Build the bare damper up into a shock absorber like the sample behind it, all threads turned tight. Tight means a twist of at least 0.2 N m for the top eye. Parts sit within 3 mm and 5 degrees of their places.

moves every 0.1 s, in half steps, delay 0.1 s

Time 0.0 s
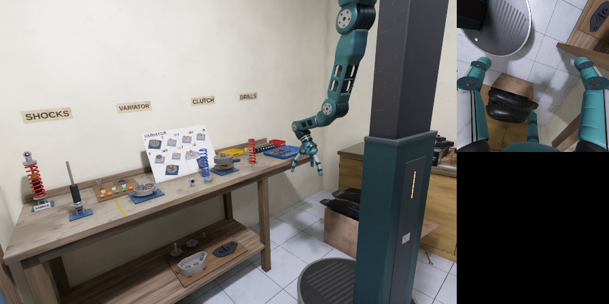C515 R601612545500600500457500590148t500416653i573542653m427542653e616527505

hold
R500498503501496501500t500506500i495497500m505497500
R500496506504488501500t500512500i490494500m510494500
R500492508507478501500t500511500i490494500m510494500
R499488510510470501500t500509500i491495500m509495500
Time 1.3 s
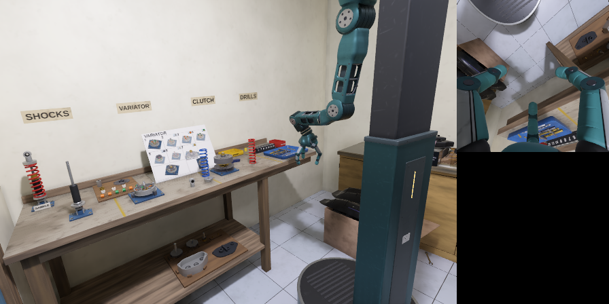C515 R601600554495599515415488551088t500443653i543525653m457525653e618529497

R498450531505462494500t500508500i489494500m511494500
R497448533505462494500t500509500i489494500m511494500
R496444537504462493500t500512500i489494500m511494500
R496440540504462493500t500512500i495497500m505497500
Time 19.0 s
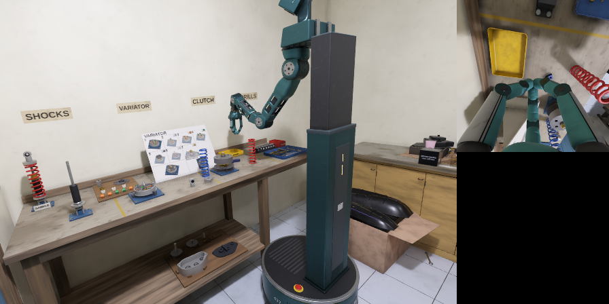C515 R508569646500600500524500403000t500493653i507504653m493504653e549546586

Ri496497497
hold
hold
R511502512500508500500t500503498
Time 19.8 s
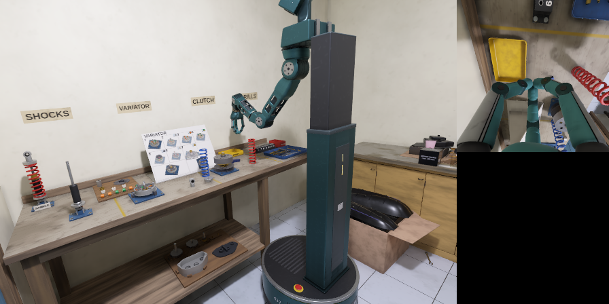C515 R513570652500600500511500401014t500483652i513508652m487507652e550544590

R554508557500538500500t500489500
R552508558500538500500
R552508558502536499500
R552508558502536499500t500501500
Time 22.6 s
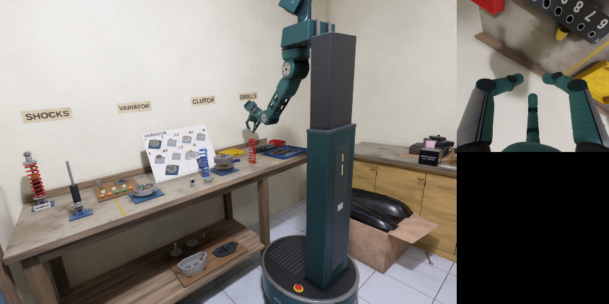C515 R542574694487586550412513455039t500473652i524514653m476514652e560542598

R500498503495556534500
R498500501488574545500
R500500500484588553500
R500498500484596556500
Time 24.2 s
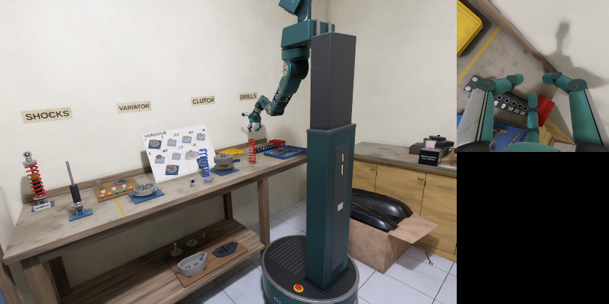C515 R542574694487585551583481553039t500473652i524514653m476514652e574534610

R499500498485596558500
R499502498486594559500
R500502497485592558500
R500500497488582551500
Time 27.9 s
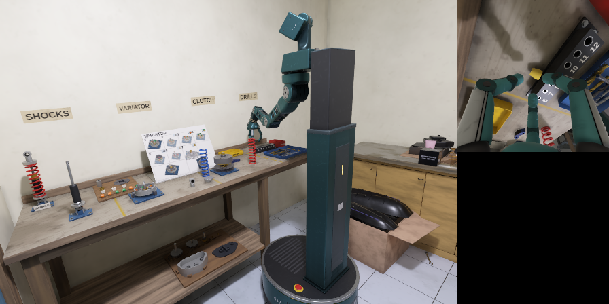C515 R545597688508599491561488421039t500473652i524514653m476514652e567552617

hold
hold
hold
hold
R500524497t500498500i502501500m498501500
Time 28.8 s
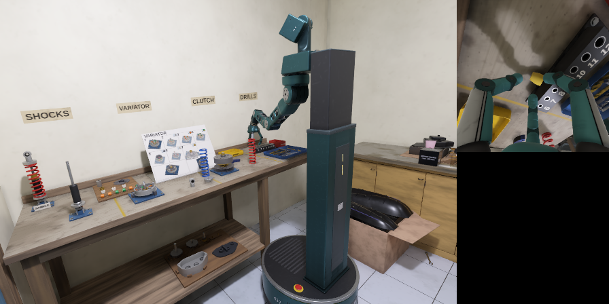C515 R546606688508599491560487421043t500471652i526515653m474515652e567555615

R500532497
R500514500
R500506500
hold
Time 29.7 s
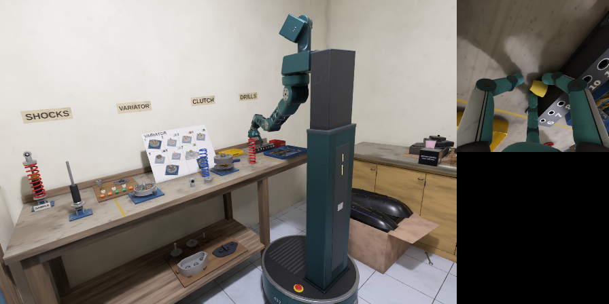C515 R546612687508599491561488421035t500474652i522513652m477513652e567556614

Ri496498500m504498500
Rt500504500i496498500m504498500
Rt500504501i499499500m501500500
Ri501500500
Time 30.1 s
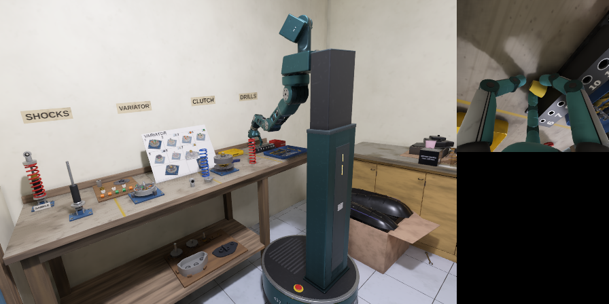C515 R546612687508599491560488421028t500478652i519511653m480512653e567556614

Rt500504501
Rt500505500
Rt500506500
Rt500506500
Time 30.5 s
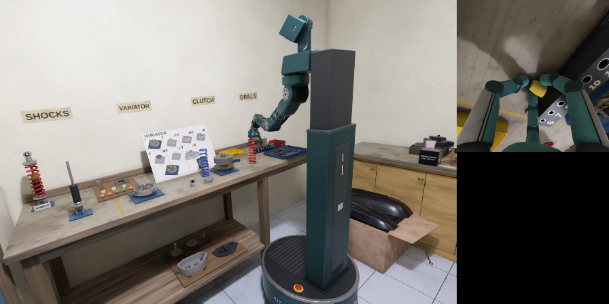C515 R546612687508599491560488421026t500483653i520512653m479512653e567556614

Rt500506500
Rt500506500
Rt500506500
Rt500502499i497498499m503498499
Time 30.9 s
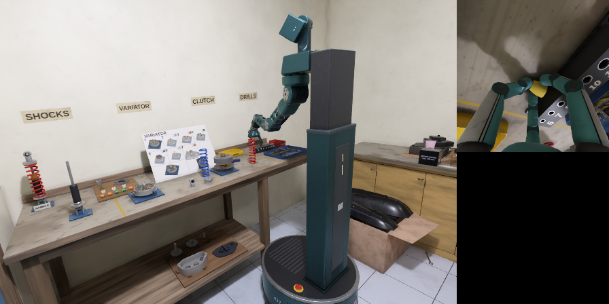C515 R546612687509599491560488421021t500490653i520512653m480512653e567556614

Rt500505496i492495496m509495496
Rt500505496i490494496m510494496
Rt500506497
Ri491495496m509495496
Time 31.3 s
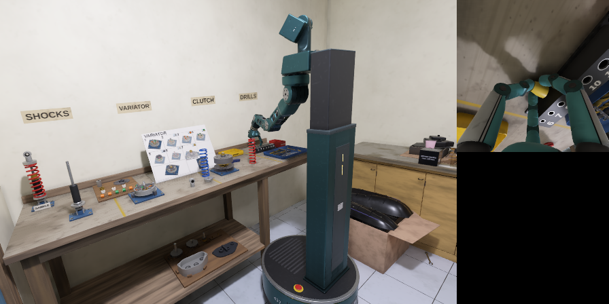C515 R546612687509599491560488421015t500494651i518511652m482511652e567556614

Rt500506497i489493495m511493495
Rt500507496i487492493m513492493
Rt500508496i486492493m514492493
R500486500i486492493m514492493
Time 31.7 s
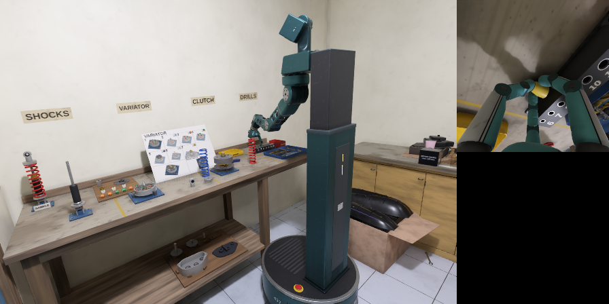C515 R546612687509599491560488421013t500496651i518510652m482510652e567556614

R500464500t500507496i485492493m515492493
R498436497502498506500i485491492m515491492
R492414489505492516500t500507495
R482404476506484525500t500508495i483491491m517491491
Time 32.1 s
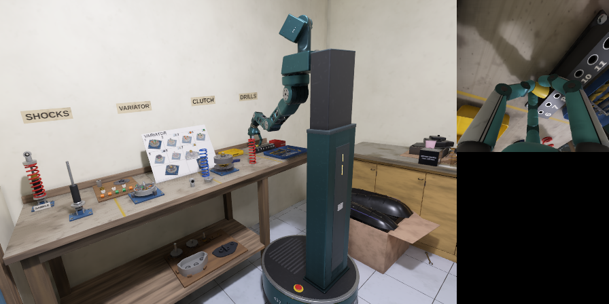C515 R546605687507599492561489422013t500496650i517510652m483510652e567556615

R470404462507480530500t500510495i482489490m519489490
R461412449507478530500t500510494i481489489m519489489
R455422438507476530500
R452434426508478529500
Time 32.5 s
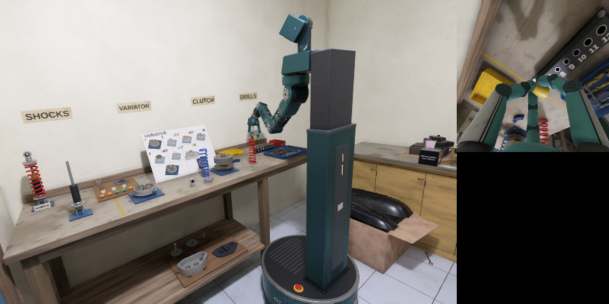C515 R540586680489599497571506430012t500497650i517510651m483510651e570560612

R452450416511480529500t500508495i481489489
R454470412515484531500
R461492415518486532500
R470516421522490531500
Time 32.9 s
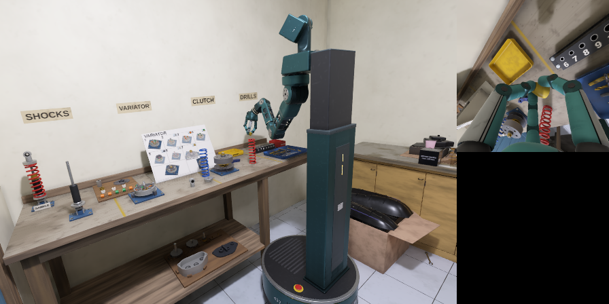C515 R530575664469595504577527442011t500497650i517510651m483510651e571569604

R478534429524494530500
R485550439524496530500
R491560450526498528500
R495568459527498527500
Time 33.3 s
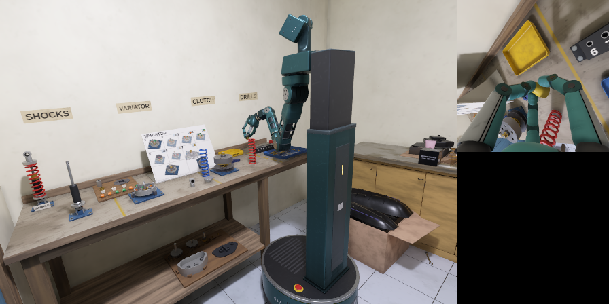C515 R524580650449584517571552453011t500497650i517510651m483510651e576585584

R498574467529500526500
R501576474526500526500
R502574482525502524500t500507496i480490489m520490489
R502562489521502519500
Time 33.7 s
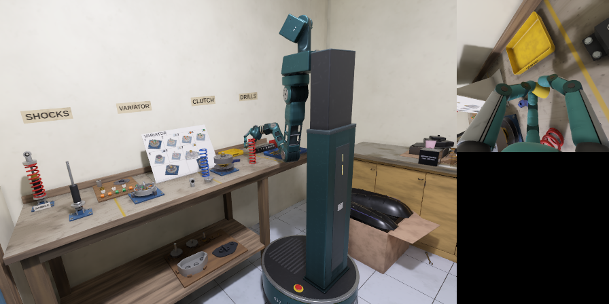C515 R523594643434569532559573466011t500497650i517510651m483510651e581593559

R501548494515502511500
R500528497509500506500
R500512500i480490488m520490488
Ri480490488m520490488
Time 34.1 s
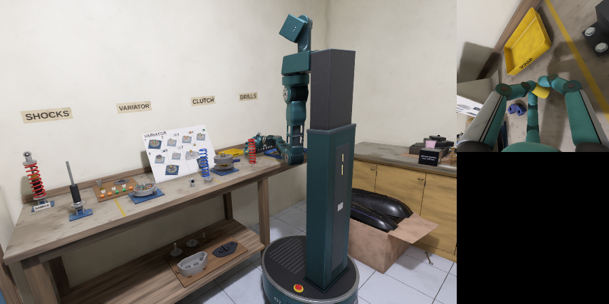C515 R523604641429558540551582474011t500497650i517510651m483510651e583594549

Ri480490488m520490488
Ri480490489m520490489
R500504500i480490489m520490489
R499516498t500506497i480490489m520490489
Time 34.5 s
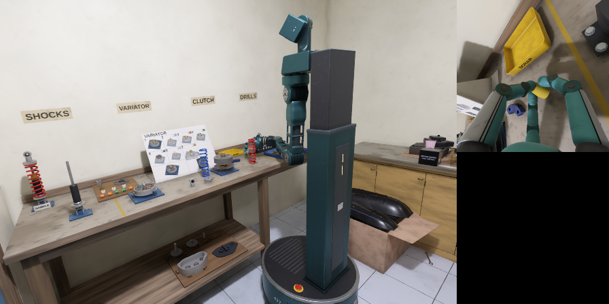C515 R523605642428557540551582474011t500497650i517510651m483510651e583594549

R499522498i480490489m520490489
R500518500i480490489m520490489
R500510500i480490488m520490488
R500506500i480490488m520490488
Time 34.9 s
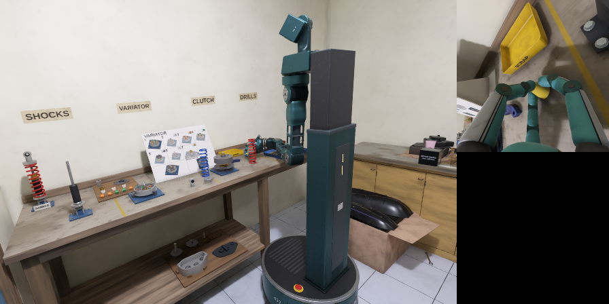C515 R523608641428557540551582474011t500497650i517510651m483510651e583594549

R500504500i480490488m520490488
Ri480490488m520491488
Ri480490488m520491488
Ri480490488m520491488
Ri480490488m520491489
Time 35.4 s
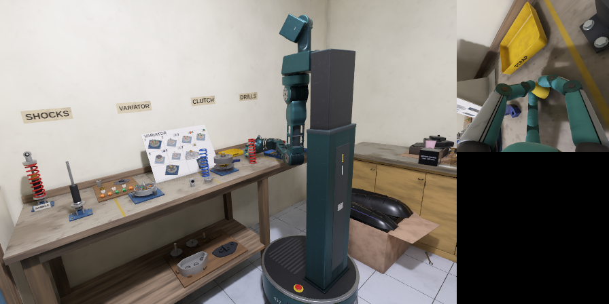C515 R523608642428557540551582474011t500497650i517510651m483510651e583594549

Rt500503498i489495495m511495495
Rt500499500i499500500m501500500
Ri501500500m499500500
Rt500499500i501501500m499501500
Rt500498500i501501500m499501500
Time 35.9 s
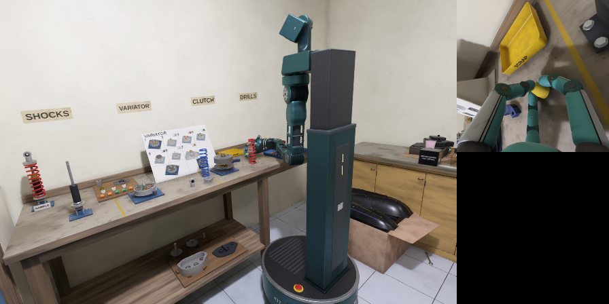C515 R523608641428557540551582474015t500496650i518511652m481511652e583594549

Rt500497500i502501500m498501500
Rt500484501i508505500m492505500
Rt500475501i515509500m485509500
Rt500477501
Rt500488501i506503501m494504501
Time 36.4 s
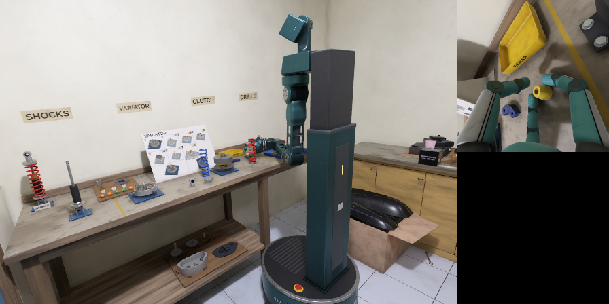C515 R523609642428558540551582474044t500476651i529517652m471517652e583594549

Ri499500501m501500501
Ri496498501m504498501
Ri496497500m504497500
Ri496498500m504498500
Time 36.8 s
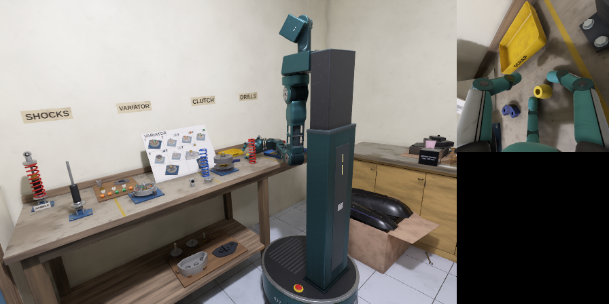C515 R523609641428557540551582474052t500469652i531518653m469518653e583594549

hold
hold
R502496499
R503492498
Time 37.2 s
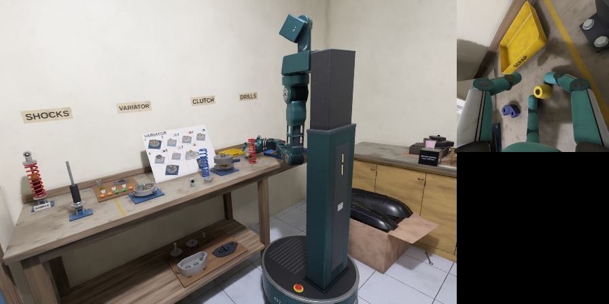C515 R523609642428557540551582474046t500469652i527516653m472516653e583594549

R508482494
R513468493
R511464495499498496500
R503476498497496490500
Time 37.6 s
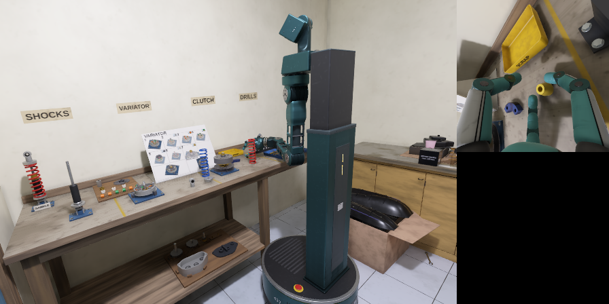C515 R525605641428557540551582474046t500469652i527516653m473516653e583594548

R500488500494494482500
R500490503491490474500
R500488503489488468500
R500486503490488465500
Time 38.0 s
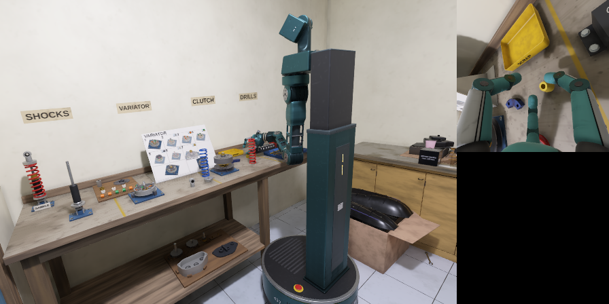C515 R525602640434567534562574474046t500469652i527516653m473516653e583594553

R498488501490488465500
R500488503490488465500
R498486501488488467500
R498486501488488467500
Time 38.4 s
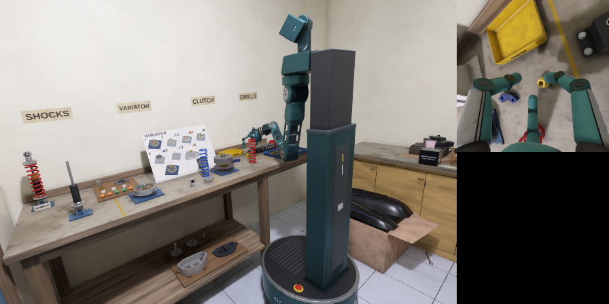C515 R526600640450584524580555475046t500469652i527516653m473516653e580592565

R498488501488488467500
R498490501488486467500
R497488502487486465500
R497488502487488465500
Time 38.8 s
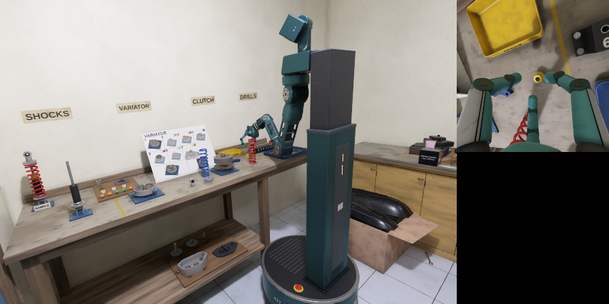C515 R526597640470595513593532480046t500469652i527516653m473516653e574587578

R497488502489488468500
R498490501490490473500
R500492500492492479500
R500494500494494485500
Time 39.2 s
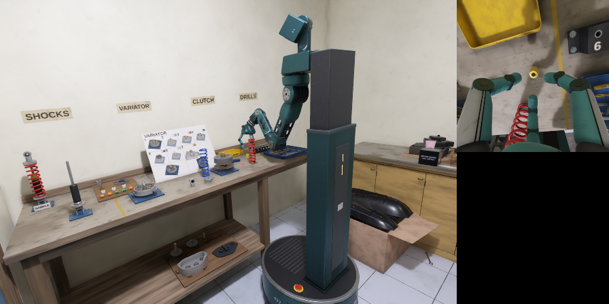C515 R526595640494600502599506486046t500469652i527516653m473516653e566580590

R500496500497496490500
hold
R500500500499498498500
hold
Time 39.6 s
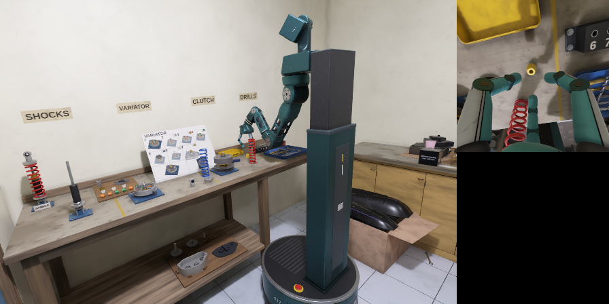C515 R527594640501600500599499489046t500469652i527516653m473516653e564578591

hold
R498524501t500504500i495497500m505497500
R496548501
R494568499t500504500
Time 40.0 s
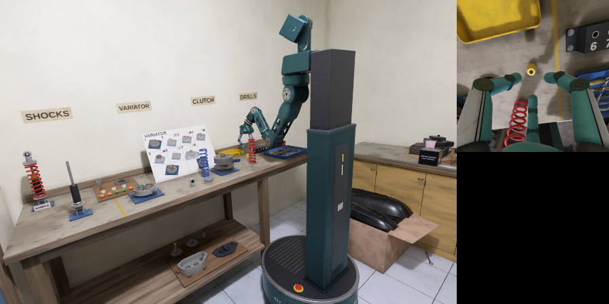C515 R526596640501600500599499489044t500469652i526515653m473515653e564579591

R494570499501500502500t500503499i496498498m504498498
R497560500t500507498i490494496m510494496
R500540500t500501500i501500500m500500501
R500520500t500499501m497502501
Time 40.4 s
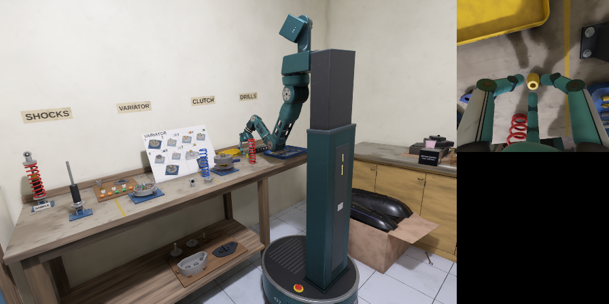C515 R526609640500600500599500489030t500475651i520511651m480511651e566582585

Ri505503502m495503502
hold
hold
Rt500504500i496498500m504498500
hold
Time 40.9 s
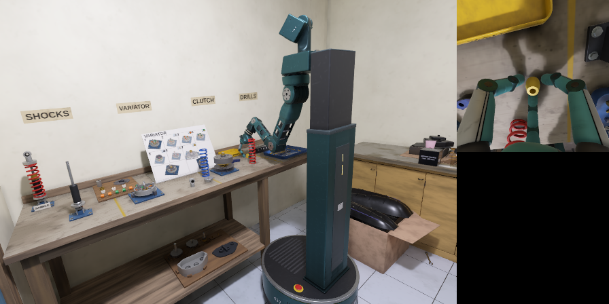C515 R526612640500600500599500489034t500474652i522513652m478513652e567583584

Rt500504500i496498500m504497500
Rt500504500i496498500m504498500
Rt500504500i496498500m504498500
Rt500504500i496497500m504497500
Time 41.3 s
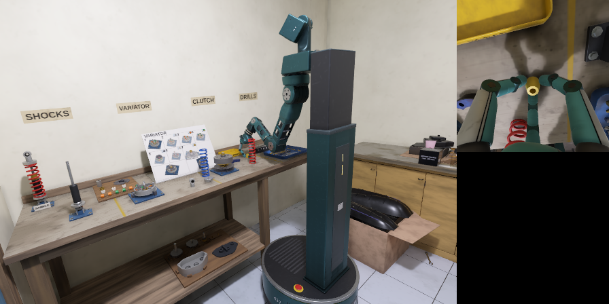C515 R526612640500600500599500489025t500479652i518510652m482510653e567583584

Rt500503499i496498498m504498498
Rt500508496i488493494m512493494
Rt500514492i481489488m519489488
Rt500515492i480489488m520488488
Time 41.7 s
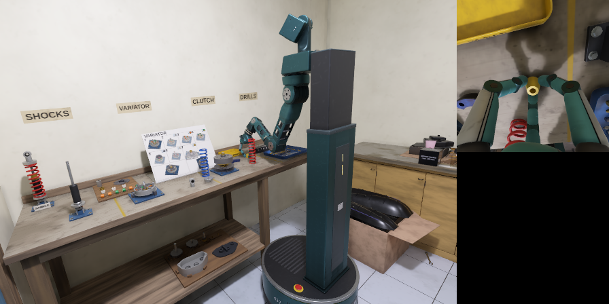C515 R526612640500600500599500489021t500481652i516509653m484509653e567583584

hold
hold
R500496500
R500486500e500486500
R500470500e500470500
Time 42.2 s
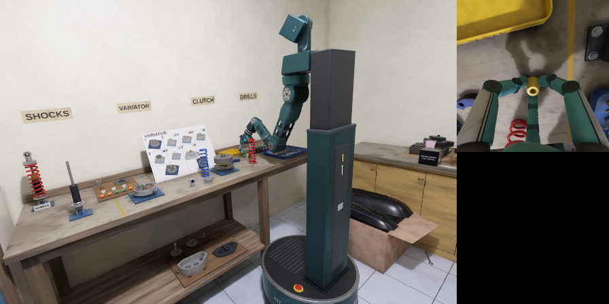C515 R526612640500600500599500489019t500482651i516509652m484509652e567583584

R500456500e500458500
R500448500e500454503
R500448500e500454503
R500454500e498456501
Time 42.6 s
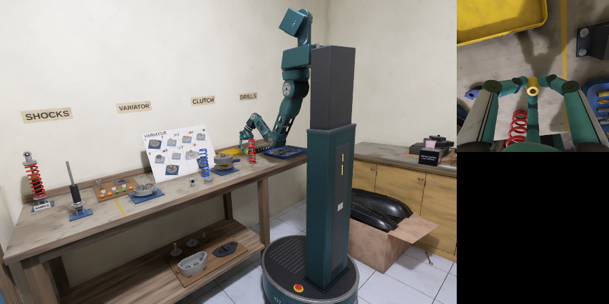C515 R525602640500600500599500489019t500482651i516509652m484509652e566573585

R500458500e500458500
R500456500e500458500
R500456500e500458500
R500458500e500458500
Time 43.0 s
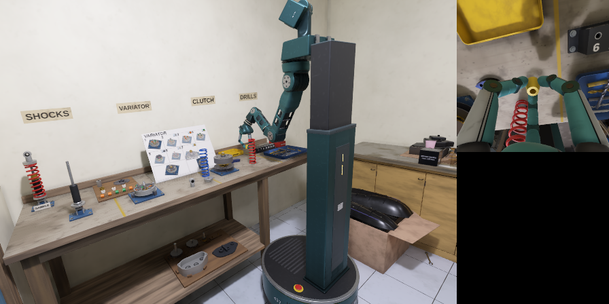C515 R525593640500600500599500489019t500482651i516509652m484509652e566564585

R500460500e502458499
R500460500e502458499
R500464500e500458497
R500474500e502464496
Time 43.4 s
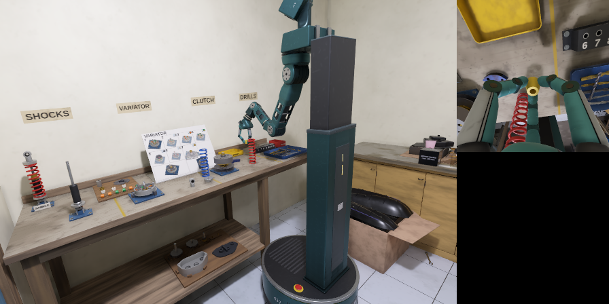C515 R525584640500600500599500489019t500482651i516509652m484509652e566556585

hold
hold
hold
hold
